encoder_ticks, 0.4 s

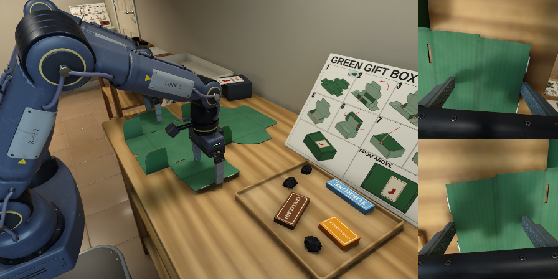R joints -3 34 -1 87 -20 62 11, 519 -222 26, 0 3 -100, -2 100 3, 110. L joints -7 34 -4 88 -18 61 14, 513 205 26, 0 -3 -100, -2 100 -3, 110. Torso joints 379. Base. Camera 251 -764 478, 39 76 -52, 87 -49 -6
2018,2433,2038,3034,1816,2749,2175,110,1973,2431,2004,3052,1838,2739,2208,110,379,0,0,2048

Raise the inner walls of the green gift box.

1988,2413,2050,3008,1827,2803,2192,110,1943,2413,2015,3023,1850,2794,2225,110,379,0,0,2048
